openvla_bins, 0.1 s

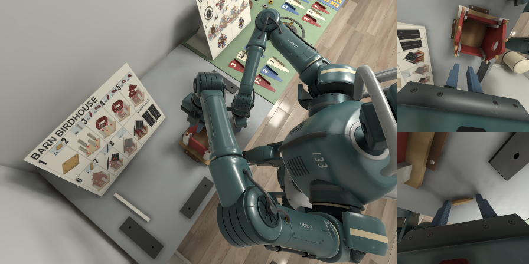R 180 -40 907, 7 34 94, -14 -93 35, 60. L -9 -19 650, -16 45 88, 79 59 -16, 20. Base. Camera 819, 10 -37 -92

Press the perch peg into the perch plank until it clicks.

128 127 125 128 128 128 140 128 128 128 128 128 128 46 128 128 128
